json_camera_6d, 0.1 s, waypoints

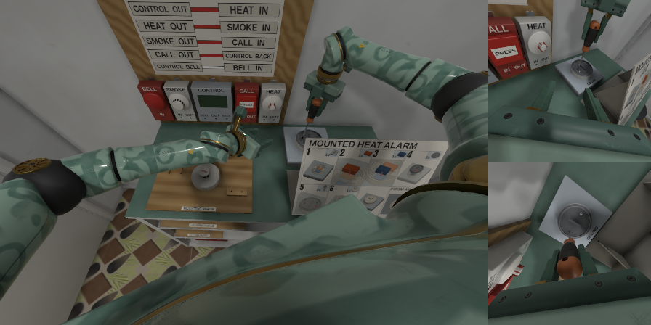R 252 -190 650, 0 55 83, 70 60 -39, 33. L 58 -84 586, 62 -24 74, 69 61 -39, 54. Base. Camera 1512, 0 -54 -84
{"right": {"position": [0.252, -0.190, 0.650], "rotation": [0.714, -0.582, 0.389, 0.700, 0.595, -0.394], "gripper": 0.033}, "left": {"position": [0.058, -0.084, 0.586], "rotation": [0.360, -0.759, -0.542, 0.694, 0.606, -0.389], "gripper": 0.054}, "base": [0.000, 0.000, 0.000]}

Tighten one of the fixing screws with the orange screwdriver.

{"right": {"position": [0.252, -0.188, 0.654], "rotation": [0.980, 0.165, -0.112, -0.199, 0.816, -0.543], "gripper": 0.023}, "left": {"position": [0.059, -0.085, 0.586], "rotation": [0.360, -0.760, -0.541, 0.694, 0.606, -0.389], "gripper": 0.054}, "base": [0.000, 0.000, 0.000]}
